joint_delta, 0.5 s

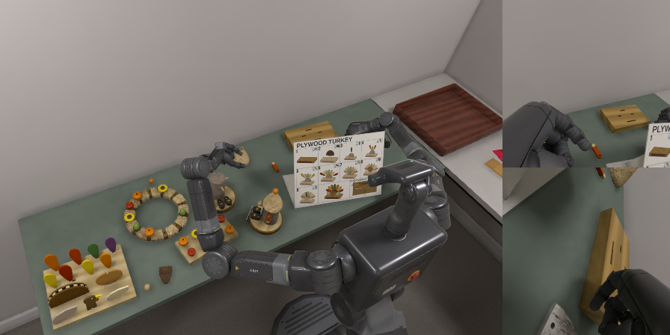R joints 58 49 -39 51 94 -64 -96, 624 -453 36, 43 -15 -89, 34 94 1, 36, tips 15 12 112, 15 82 113, 6 43 74, -9 40 66, -21 39 59. L joints 62 42 -11 86 97 -91 33, 513 231 331, -24 -78 -57, -95 30 0, 27, tips 15 -18 124, 15 -76 126, 6 -44 74, -10 -40 66, -22 -39 60. Torso joints 270. Base. Camera -293 731 1374, 54 -37 -75, -49 -87 7

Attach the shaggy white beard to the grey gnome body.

R485480504462498516463501t500500500i500500499m500500501r500500500l500500499 L500500500500500500500499t500500500m500500500r500500499l500500500 B500500500
